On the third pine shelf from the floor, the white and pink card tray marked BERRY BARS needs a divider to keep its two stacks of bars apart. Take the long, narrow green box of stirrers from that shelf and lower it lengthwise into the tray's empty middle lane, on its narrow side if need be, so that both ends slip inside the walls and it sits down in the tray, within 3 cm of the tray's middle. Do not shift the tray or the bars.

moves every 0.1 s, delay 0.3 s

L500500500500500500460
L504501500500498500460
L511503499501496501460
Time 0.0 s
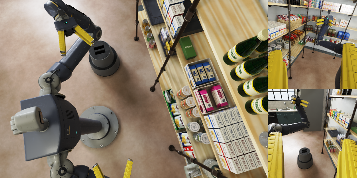C577 R480676215486507599599510513110e504757149 L439669336551507414418474449110e431745407

L523507499502492502500
L535510499503487503460
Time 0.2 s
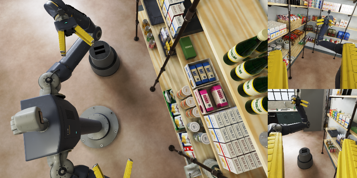C577 R480676215486507599599510513110e504757149 L439669336551507414418474449110e431745407

L543512499504483504460e487497507
L547513499504481504460e490493506
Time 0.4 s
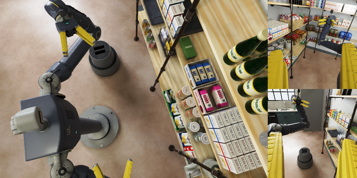C577 R480676215486507599599510513110e504757149 L442669336554508416420474446104e430746407

L550514499504480504460
L550514499504480504471
